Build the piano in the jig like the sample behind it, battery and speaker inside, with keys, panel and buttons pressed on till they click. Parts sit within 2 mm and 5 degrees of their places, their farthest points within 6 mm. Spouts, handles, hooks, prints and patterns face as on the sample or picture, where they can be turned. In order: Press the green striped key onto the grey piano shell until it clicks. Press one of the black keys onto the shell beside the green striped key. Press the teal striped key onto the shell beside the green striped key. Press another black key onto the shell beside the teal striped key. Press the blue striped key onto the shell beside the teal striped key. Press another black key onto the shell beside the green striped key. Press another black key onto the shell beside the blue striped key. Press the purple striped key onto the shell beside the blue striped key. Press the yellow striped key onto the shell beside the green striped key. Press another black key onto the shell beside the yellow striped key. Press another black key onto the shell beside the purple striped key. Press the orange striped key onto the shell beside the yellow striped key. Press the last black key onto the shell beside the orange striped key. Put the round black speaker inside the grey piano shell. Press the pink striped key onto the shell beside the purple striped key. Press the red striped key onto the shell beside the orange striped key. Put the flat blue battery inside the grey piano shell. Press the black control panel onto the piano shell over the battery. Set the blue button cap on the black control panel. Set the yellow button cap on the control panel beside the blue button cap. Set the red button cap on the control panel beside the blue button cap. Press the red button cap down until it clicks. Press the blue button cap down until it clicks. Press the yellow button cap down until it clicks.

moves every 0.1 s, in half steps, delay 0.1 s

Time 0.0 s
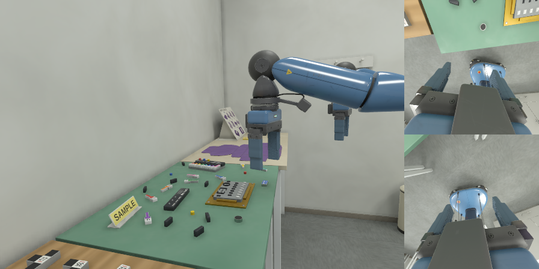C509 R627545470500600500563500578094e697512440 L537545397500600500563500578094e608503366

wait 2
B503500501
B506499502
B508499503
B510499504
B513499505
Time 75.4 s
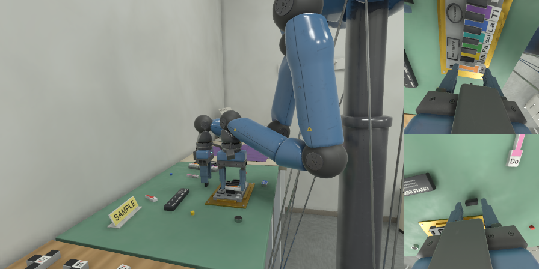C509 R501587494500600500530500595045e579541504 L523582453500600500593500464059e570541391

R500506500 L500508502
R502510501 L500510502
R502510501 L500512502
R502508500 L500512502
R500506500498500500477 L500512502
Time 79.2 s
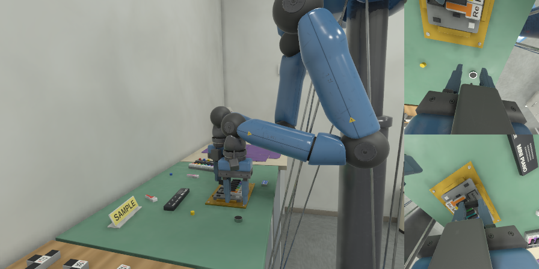C509 R516579461499600501419499559031e584542499 L522583424501600501593500464037e592535388

R510512475500474500500 L498516476498500500500
R504506491500490500500 L500508490
hold
hold
R500500500500500500500
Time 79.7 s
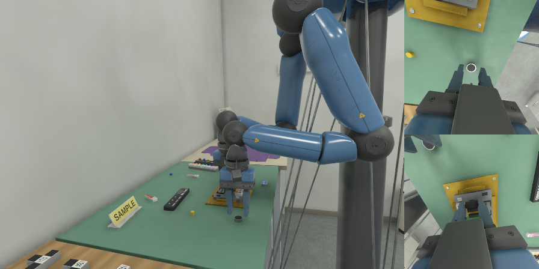C509 R520582454500600500406500535031e584542498 L522587417500600500594500465037e598533393

hold
R500504502 L500504500
R501508504 L498510500
R501510504 L500516500
R501512504 L500518500
R502512501 L500514500
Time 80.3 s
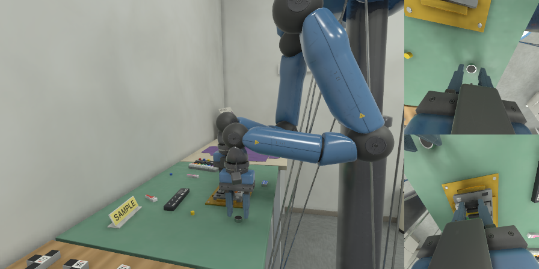C509 R520583455500600500406500535031e585542498 L522589417500600500594500465037e598533393

R502510500 L500508500500500500477
R500510500 L500504500
R500510500
R500516500
R500518500
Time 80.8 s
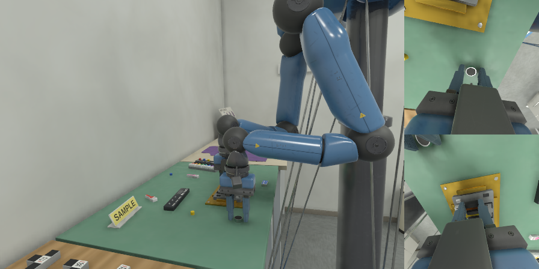C509 R520585455500600500406500535031e585542499 L522591417500600500594500465027e598533393

L498500500
hold
hold
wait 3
L496500499
hold
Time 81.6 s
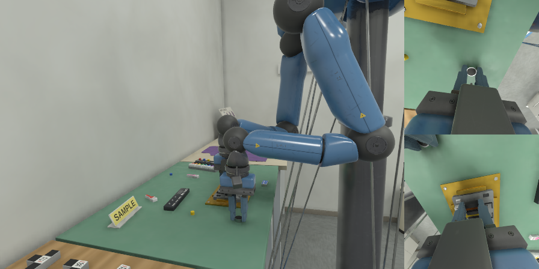C509 R520585455499600500406499535031e585542498 L522591418500600500594500465022e598533393

hold
hold
R500510500500500498510 L498490500
R500504500500500498508 L498476500
R500502500 L498456500
L500442500
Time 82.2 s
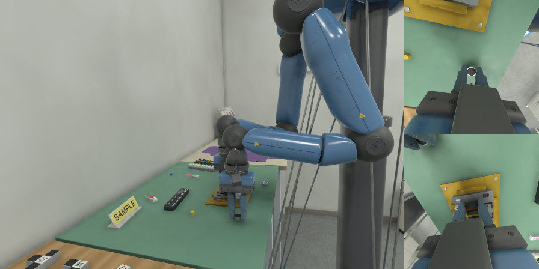C509 R520585455500600500406500535031e585542498 L521589418500600500594500465022e597534393

L500452500
L500474500
R500498500 L500490500
R498494500
R497480503
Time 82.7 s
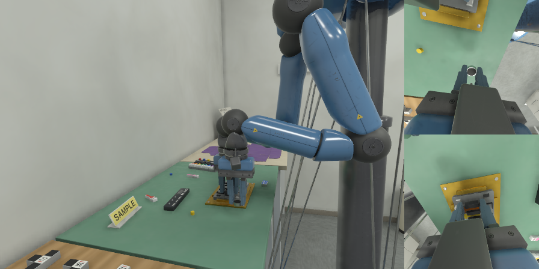C509 R520586455500600500406500535039e585542499 L521579418500600500594500465022e596534393

R495470512
R484478537500502500500 L499500506500504500500
R472490562500504500500 L500500516500512500500
R460498590500506500500 L499500546500532500500
R450500607500506502534 L498500577500554500500
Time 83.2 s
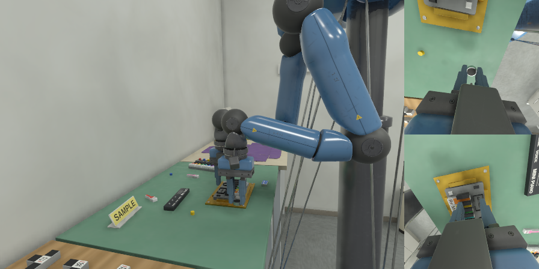C509 R516580463500600499407500537039e584542500 L521579419500600500592500461022e595534392

R445500614502506501500 L497500606500574500500
R446500616502506500500 L496500627500588500500
R446502618502508500500 L498500634502594500500
R444502618500508500500 L498500636501596498500
R446504618500506500500 L498502636502596500500
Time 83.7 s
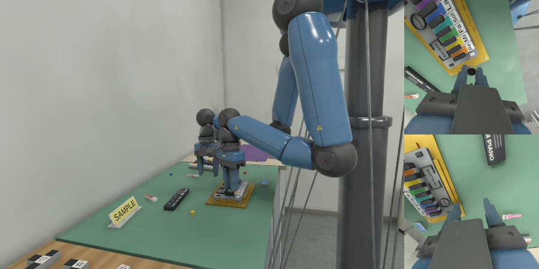C509 R502581494500600500410500543061e579541504 L521579448500600500544500410022e572541391

R448510616502506501500 L499508630502590500500
R451520602502506501500 L499518605502574500500
R459528586502506501500 L498524577502556500500
R474524556 L498522542502532500500
R486514526 L497514515500512500500
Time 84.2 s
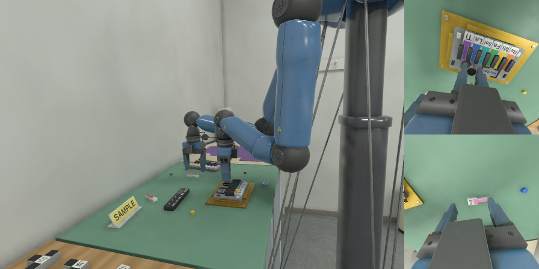C509 R489585523500600499412501548073e567538511 L520583480500600500470500405022e556543410

R494506508
hold
R500500500 L500500500
hold
hold
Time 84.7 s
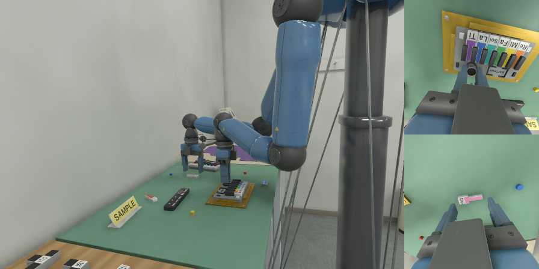C509 R487587527500600500412500548073e565537512 L520585481500600500465500406022e555543412

hold
L502500500
hold
hold
hold
R502504500 L502500500
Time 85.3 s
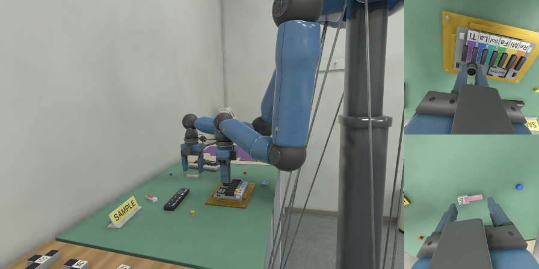C509 R487587527500600500412500548073e565537512 L520585482500600500465500406022e555543412

R502510500 L501502498
R502516500 L501504498502502500500
R502518500 L502506500
R502514500500502500500 L500508500500500500500
R500508500500502500477 L500508500
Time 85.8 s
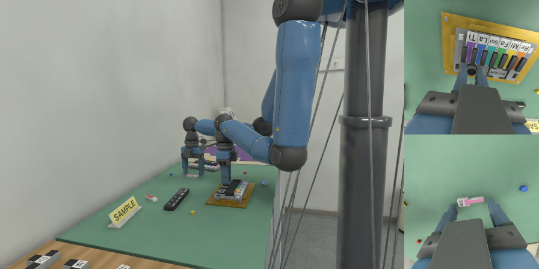C509 R487591527500600500413500548073e566537512 L521586481500600500464500407022e556543411

R500504500
L500504500
hold
hold
hold
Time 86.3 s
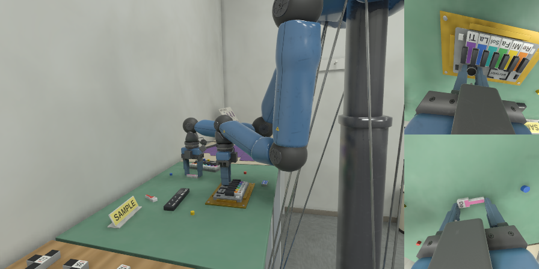C509 R487591527500600500413500549059e566537512 L520587481500600500464500407022e556543411

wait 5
R502500500
hold
hold
hold
R500490500 L500502500500500500510
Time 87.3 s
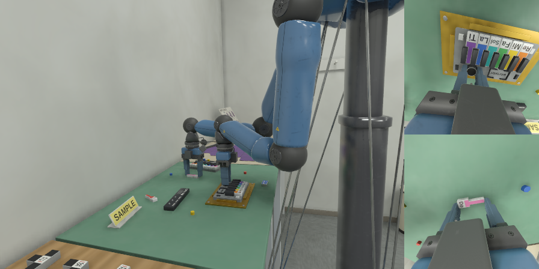C509 R487591527500600500413500549059e566537512 L520587481500600500464500407022e556543411

R500476500 L500502500500500500508
R500456500
R500442500
R500452500
R501474498 L502498500
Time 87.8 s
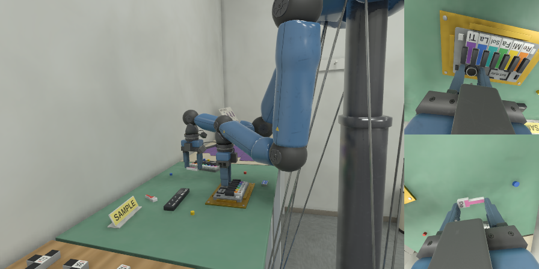C509 R487581527499600500413499549059e565537512 L520587481500600500464500407030e556543411

R505490495 L502496500
R510496491500498500500 L500492500
R526498479 L496478499500498500500
R543500465500496500500 L487466497500494500500
R555500456500494500500 L463470491500484500500
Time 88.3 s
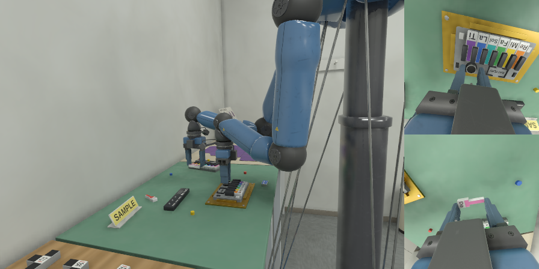C509 R492579523500600500412500548059e567538511 L520584481500600500465500406030e556543412

R562500450 L437482485500472500500
R563500448500496498500 L408492479500460500500
R563502448500494498500 L389498475500452500540
R563502448498494499500 L380500473500448500540
R563500448498494500500 L380500472499446502540
